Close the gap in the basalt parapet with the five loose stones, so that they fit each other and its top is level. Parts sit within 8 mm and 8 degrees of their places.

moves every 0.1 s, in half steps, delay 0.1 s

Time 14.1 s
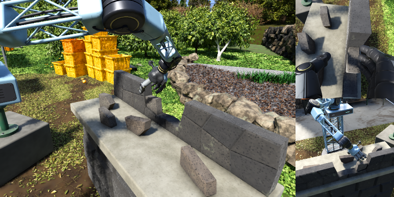C522 R500591511461579547577500564085t500445676i530553678m500553678r470553678e482488383

R380532446499484503500
R382538445501482502500
R384540447500482500500
R390538451500486500500e496496472
R398534454499488503500
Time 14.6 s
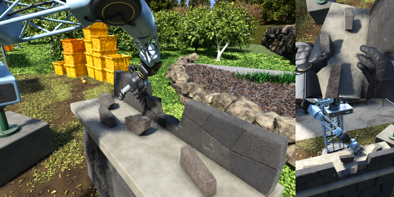C522 R471598497455579541568500574085t500445676i530553678m500553678r470553678e480483372

R415530461499492503500
R431526468498494501500
R447518477500496500500
R462512484
R482506492
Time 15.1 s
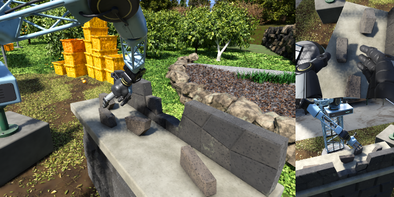C522 R451605487452579538563501578085t500445676i530553678m500553678r470553678e479481368

hold
hold
R500500500
hold
hold
R493522505498498501500t500502500i500499500m500498500r500499500
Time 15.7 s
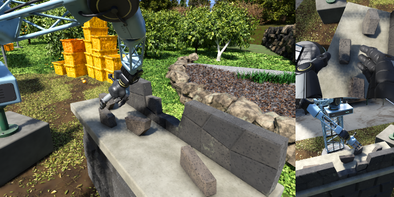C522 R448606486452579538563501578085t500445676i530553678m500553678r470553678e479481367

R488546509t500505500i500495500m500495500r500495500e512534521
R480572516t500508500i500492500m500491500r500492500
R478582516t500511500i500489500m500489500r500489500
R478582516t500512500i500489500m500489500r500488500
R480574516t500512500i500488500m500489500r500488500
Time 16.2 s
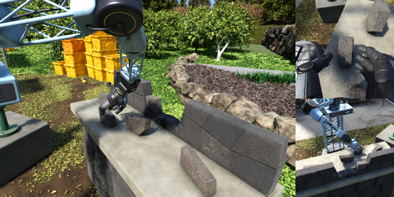C522 R444620489451579537562502579067t500453676i530544678m500544678r470544678e482489374

R484556510501500497500t500512500i500488500m500489500r500488500
R488540507t500501499i500499499m500499499r500499499
R492522503t500508498i500497499m500497499r500497499
Rt500518495i500492498m500492498r500493498
Rt500524493i500488497m500488497r500488497
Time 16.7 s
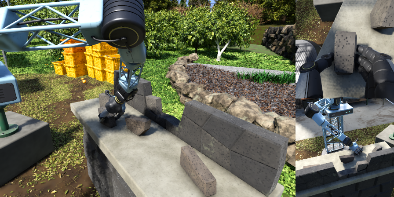C522 R441631491451579538562501579054t500460676i530538678m500538678r470538678e484498380

hold
Rt500525493i500485497m500485497r500485497
hold
Ri500486497
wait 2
R500486500
R502470499e497482491
R508444499500506500500e492462479
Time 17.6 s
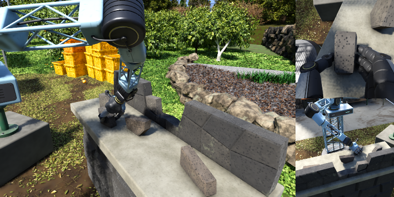C522 R441631491451579537562501579052t500462675i530537678m500537678r470537678e484497380

R518428496500514500500
R535418491500530500500
R549414488500546500500
R561422486499558498500
R565438487497564499500
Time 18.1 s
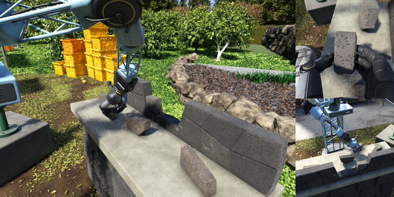C522 R448615490460579545576501565052t500461675i530537678m500537678r470537678e480481373

R565458487498568501500
R566468488500570500500
R562476488499570498500
R560482491497570499500
R557486494497570499500
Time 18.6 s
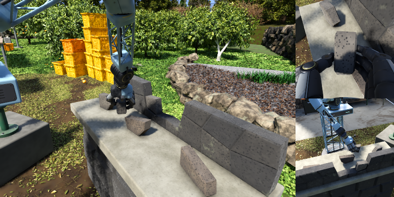C522 R463605488488580558598501519052t500461675i530537678m500537678r470537678e471457377

R559488491497570499500
R557488492497570499500
R556488494498572501500
R554490495498572501500
R554490495496570501500
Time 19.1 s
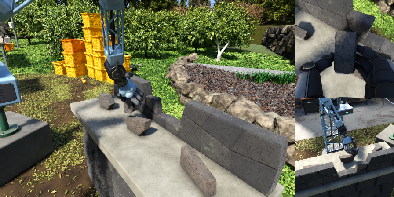C522 R481603486526582552588502453052t500461675i530537678m500537678r470537678e461442398

R554490497496570500500
R553490500496568500500
R549492501498564501500
R547492500498560501500
R544492499498558501500
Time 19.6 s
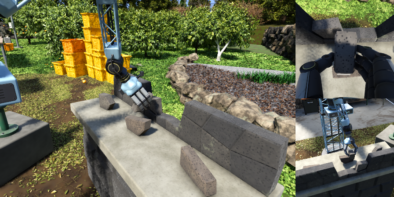C522 R495602484548583527547501412052t500461675i530537678m500537678r470537678e450437423

R541490502498552501500
R539490503498548501500
R543492501498548501500e480516554
R545492501500550500500e508526523
R549494499500550500500e539536490
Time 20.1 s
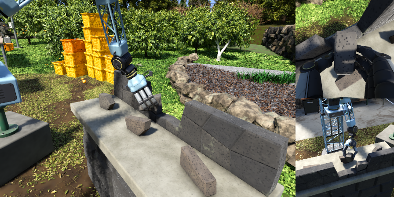C522 R506601483554584502503500400052t500461675i530537678m500537678r470537678e441438440

R556492496501554502500e550544479
R566492495501562502500
R573494496501564502500
R574496494501562502500
R574498492501554502500
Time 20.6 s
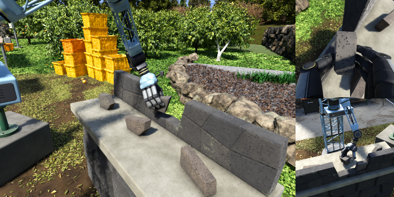C522 R521601481548585476455500411052t500461675i530537678m500537678r470537678e451449439

R569502492500546500500
R562506494502538499500
R552510496501530497500
R538514494501520497500
R525518497499514498500
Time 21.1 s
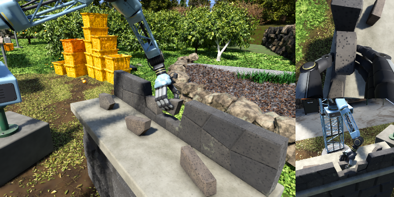C522 R537603480534585460424499435052t500461675i530537678m500537678r470537678e460466440

R513512500
hold
R498494501
hold
hold
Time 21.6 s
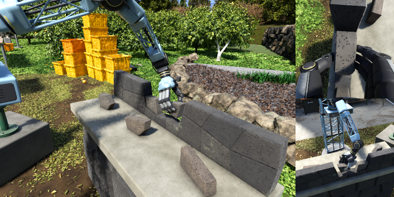C522 R541606479531585457420500440052t500461675i530537678m500537678r470537678e462472441

R502504495
R507516489
R511528483
R513532483
R513528483
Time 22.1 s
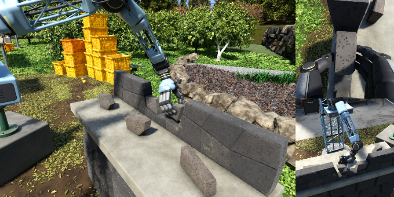C522 R542610477532585458420500440052t500461675i530537678m500537678r470537678e464474441

R510522486
R507516491
R504508494
R501500497
hold
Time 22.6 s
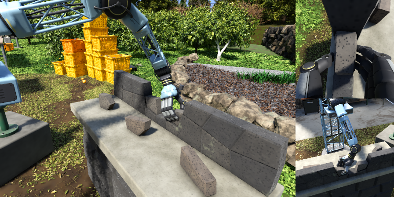C522 R545617474532585458420500440052t500461675i530537678m500537678r470537678e466479440

R498496501
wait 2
R497502499500502500500t500513497i500493499m500493499r500493499
Rt500501500i500499500m500499500r500499500
Rt500499500i500501500m500501500r500501500
hold
Rt500500499i500502500m500501500r500501500
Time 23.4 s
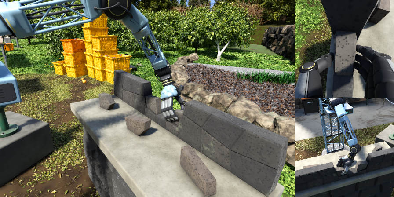C522 R545617474531585457420500440056t500459676i530538678m500538678r470538678e466479440

R500502500m500502500r500502500
Rt500496500i500505500m500505500r500505500
Rt500492500i500508500m500508500r500508500
Rt500488500i500511500m500511500r500511500
Rt500488500i500511500m500511500r500511500
R498486501
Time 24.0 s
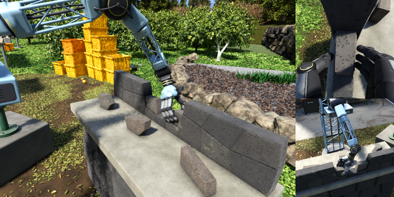C522 R545617474531585457420500440070t500452675i530546678m500545678r470546678e466480440

R497460503500498500500
R487428511i500502500m500502500
R469402520500498500500
R447398535500496500500
R424404549501496502500
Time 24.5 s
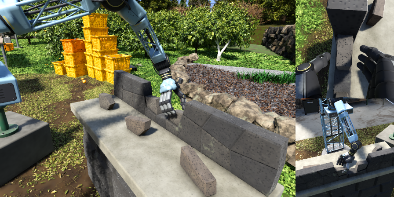C522 R542606476532585458420500439085t500444675i530553678m500553678r470553678e463470439

R406424562501496502500
R394442571501496502500
R385460574501496502500e445452537
R385468574499496503500
R385474576499496503500
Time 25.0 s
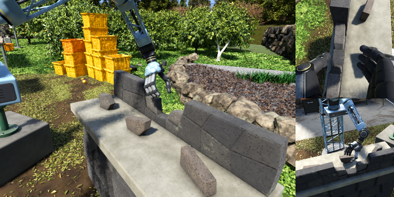C522 R519587491534585460423501436086t500444675i530553678m500553678r470553678e451452443

R383478577501494502500
R383478575501494502500
R383476575501494502500
R383476577501494504500
R383476577501492504500
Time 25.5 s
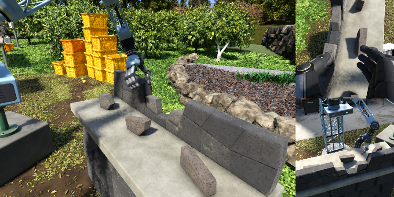C522 R490581509535586462426500432086t500444675i530553678m500553678r470553678e438445452

R385478574501492504500
R383478575501494502500
R385478574501494502500
R383476575501494502500
R383482575501494502500
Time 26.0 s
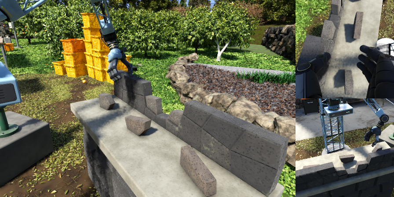C522 R461576528536587465431500428086t500444675i530553678m500553678r470553678e426443462

R383492575501494502500
R386514574501494502500
R393542569501494502500
R411572558501496502500
R433594544503496501500
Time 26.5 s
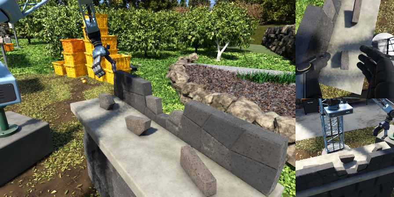C522 R432576546537587468435499424086t500444675i530553678m500553678r470553678e414448474

R458598526
R479590512503498501500
R491574505501498502500
R496554501
R498534501
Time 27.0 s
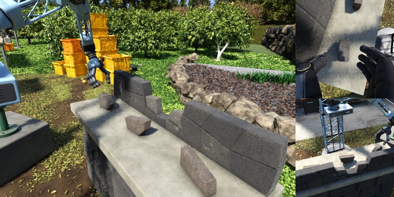C522 R422598553537588469436499423086t500444675i530553678m500553678r470553678e411464486

hold
hold
hold
hold
R509522497t500503500i500498500m500498500r500498500
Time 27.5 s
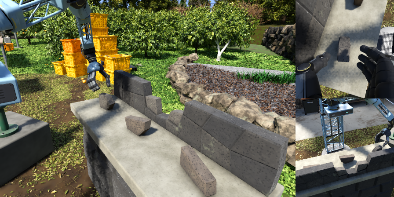C522 R421603553536588469436499423086t500444675i530553678m500553678r470553678e411466487

R517546494502500499500t500506500i500495500m500495500r500495500
R523572487t500509500i500491500m500491500r500491500e506538515
R520582486t500511500i500489500m500489500r500489500
R519582487t500512500i500488500m500488500r500489500
R517574487t500512500i500488500m500488500r500488500
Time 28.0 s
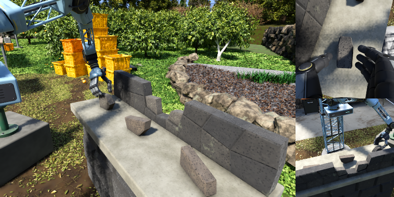C522 R425615551537588469436500423070t500452675i530545678m500545678r470545678e412473489

R514556491t500511500i500489500m500489500r500489500
R509538495t500501500i500499500m500499500r500499500
R506522498t500507498i500497499m500497499r500497499
Rt500517495i500492498m500493498r500492498
Rt500523493i500488497m500489497r500488497
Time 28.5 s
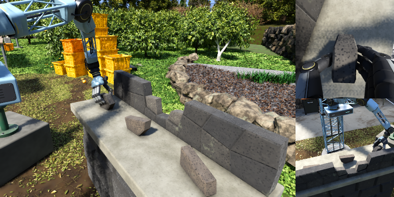C522 R427628549537588469436500423055t500460676i530538678m500538678r470538678e414482492

Rt500522494
Rt500524493i500486497m500486497r500486497
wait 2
R500484500
R501468497
R506442498
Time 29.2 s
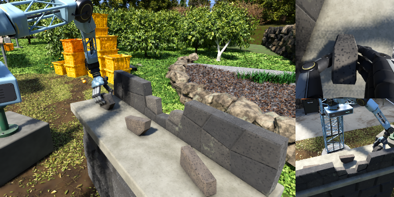C522 R428628549536588470437500423052t500461675i530537678m500537678r470537678e414482491

R509416497
R517396494499500498500
R527378486499502498500
R545376477497504499500
R558384468497504499500
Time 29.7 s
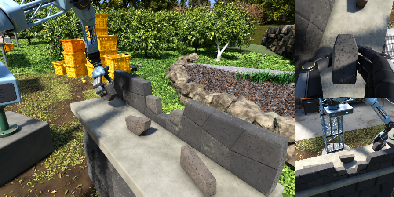C522 R432606547537588470436500423052t500461675i530537678m500537678r470537678e416467485

R573402460497504497500
R582412457497506497500
R593422451496506495500
R598434447496506495500
R600442446496506495500
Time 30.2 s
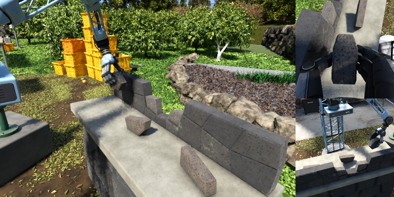C522 R452585536538586466433500426052t500461675i530537678m500537678r470537678e423451472

R600446446497508497500
R604446447497508497500
R603446445496508495500
R603446445496506495500
R601446446496506495500
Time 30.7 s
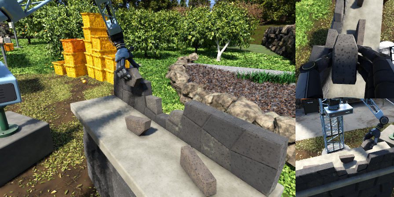C522 R478574523538584462429500430052t500461675i530537678m500537678r470537678e431445460

R601446446496508495500e520488467
R601448446496508495500e519490470
R601450446496506495500e523496470
R603456445496506495500e528502471
R606474442496506495500e532514477
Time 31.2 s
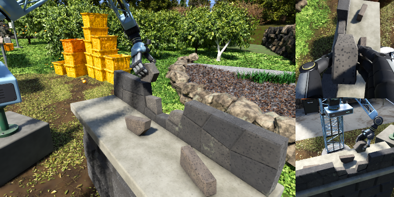C522 R501563511537582457425500434052t500461675i530537678m500537678r470537678e437443451

R603498445497506497500e536526482
R590534450497506497500e541544496
R575566460497506497500e541558506
R548592474
R527598488499502496500
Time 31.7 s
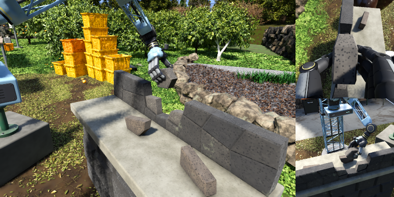C522 R527570498536580452421499439052t500461675i530537678m500537678r470537678e447451448

R509592495499502496500
R500580500499502496500
R496566501
R496552501499500498500
R496536501
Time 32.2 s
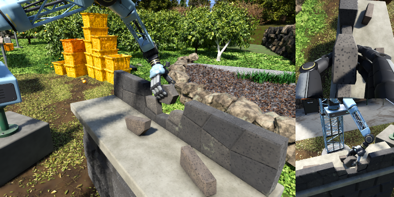C522 R530593496537579451420500440052t500461675i530537678m500537678r470537678e453467453

R496524501
R496510501
hold
R498492501
hold
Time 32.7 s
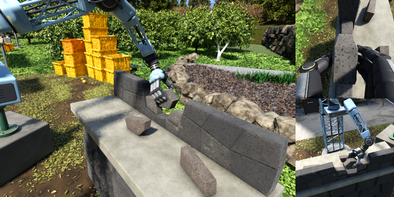C522 R530599496537579451420500440052t500461675i530537678m500537678r470537678e454472454

hold
R496502501
R494514502499502498500
R492528503
R492534503
R494534502
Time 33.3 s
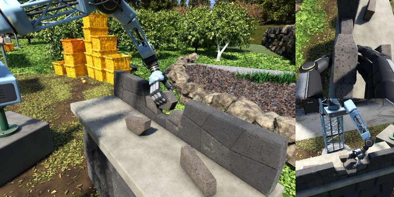C522 R529602497537579450419500441052t500461675i530537678m500537678r470537678e454474456

R494532502
R495528504
R493520505
R494512502
R494508502
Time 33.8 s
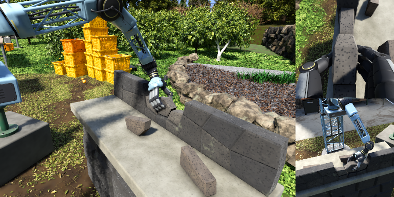C522 R528612497537579450419500441052t500461675i530537678m500537678r470537678e455481458

hold
hold
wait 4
R497492499
hold
hold
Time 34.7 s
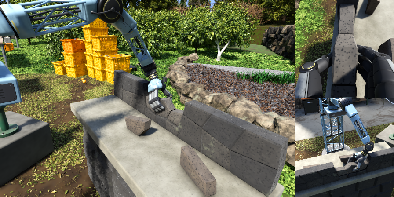C522 R528614497537579450420500441052t500461675i530537678m500537678r470537678e455482458

hold
R497498499t500518496i500490498m500490498r500490498
R497500499t500506499i500497500m500497500r500496500
Rt500499500i500501500m500501500r500501500
hold
Ri500501500m500501500r500501500
Rt500500499i500501500m500501500r500501500
Rt500498500i500503500m500503500r500503500
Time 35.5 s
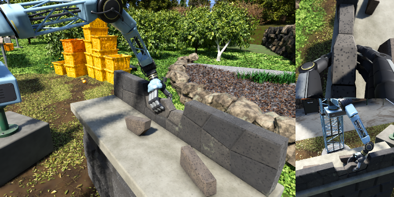C522 R528614497537579450420500441056t500458675i530538678m500538678r470538678e455482458

Rt500494500i500507500m500507500r500507500
Rt500489500i500510500m500510500r500510500
Rt500487500i500512500m500512500r500512500
R502488499t500491500i500510500m500510500r500510500
R502468499501502502500
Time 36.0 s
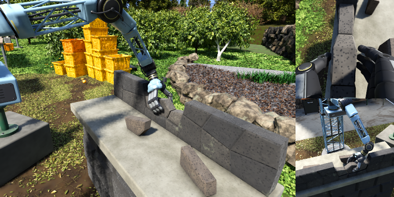C522 R528614497537578450420500441075t500449675i530547678m500547678r470547678e455482458

R504438492
R504410482
R508394463503502501500e492412460
R513390442503504503500e491404446
R518400421503506503500
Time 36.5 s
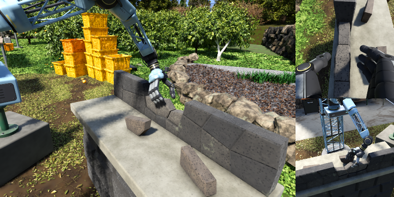C522 R529595492536579451419500442085t500445675i530553678m500553678r470553678e454469453

R523418400503508503500
R524438387504510505500
R525458378504510505500
R527472375504510505500
R527482371506510504500
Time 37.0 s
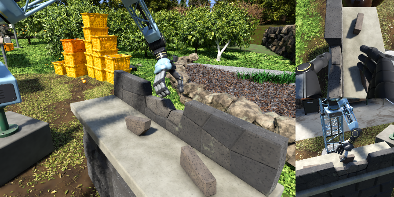C522 R535579466530582452415500447085t500445675i530553678m500553678r470553678e454449434

R527484371506510504500
R528484368506510504500
R527486371507510506500
R527488371508512505500
R527496371508512504500
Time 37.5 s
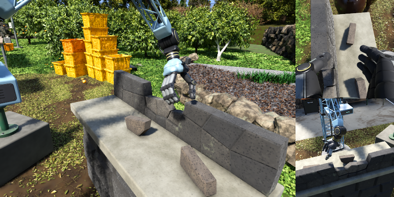C522 R541575434522586454411499455085t500445675i530553678m500553678r470553678e456440413

R526508373505510502500
R523532378505508502500
R523558389505508502500
R519580408505508502500
R513592436505506502500
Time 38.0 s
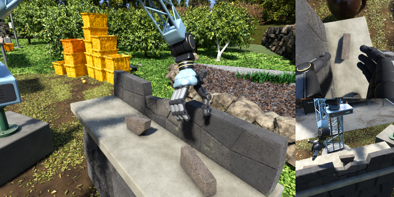C522 R548582404517589457407499462085t500445675i530553678m500553678r470553678e460440395

R505594462503504501500
R503584480502504499500
R503568490502502499500
R501548497
R499532498
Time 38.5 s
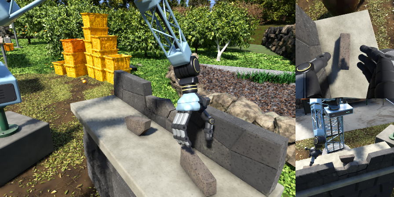C522 R549603396514590459406499466085t500445675i530553678m500553678r470553678e468453392

hold
hold
R500498500
hold
hold
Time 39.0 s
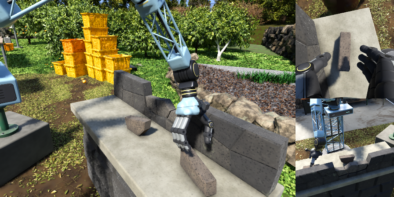C522 R549606396514590459406499465085t500445675i530553678m500553678r470553678e470456392

hold
hold
R500500500
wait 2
R501524497t500504500i500497500m500497500r500497500
R502548495t500508500i500493500m500493500r500493500
R504576488t500511500i500490500m500490500r500490500e523550511
R507584485t500512500i500489500m500488500r500489500e526558512
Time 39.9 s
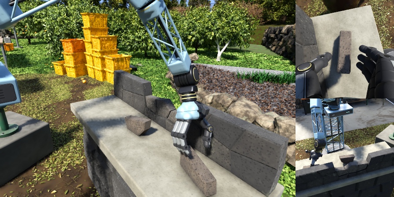C522 R549612396514590459406499466077t500449675i530549678m500549678r470549678e472459392

R505584483t500512500i500488500m500488500r500488500
R505574485t500511500i500488500m500488500r500488500
R504556488t500500501i500499500m500499500r500499500
R504540492t500505499i500499499m500498499r500498499
R502524495t500516496i500493498m500494498r500494498
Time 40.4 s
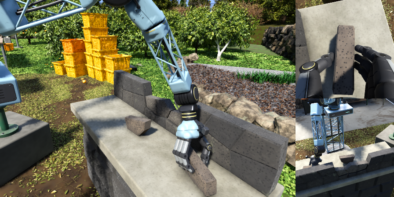C522 R551630392514590459406499466056t500459676i530538678m500538678r470538678e477473394

Rt500525493i500487498m500488498r500488498
Ri500488498m500488498
Rt500525493i500486498m500486498r500486498
hold
hold
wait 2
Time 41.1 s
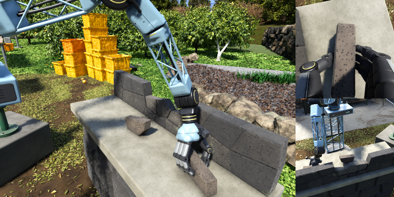C522 R551632392514590459406499465052t500461675i530536678m500536678r470536678e478475394

R497500499
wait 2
R497486499
R497470499
R497444499
R501414502
R497392510
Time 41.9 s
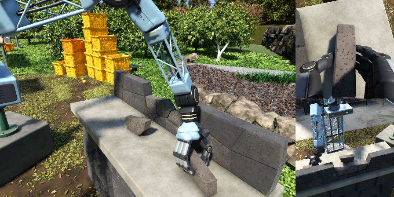C522 R551628391514590459406499465052t500461675i530537678m500537678r470537678e477472393

R494382519
R490380531500498500500t500523493i500493499m500485497r500482496
R485390546498496501500t500488505i500506502m500504502r500503501
R482404560498496501500
R486440548498496501500t500483506
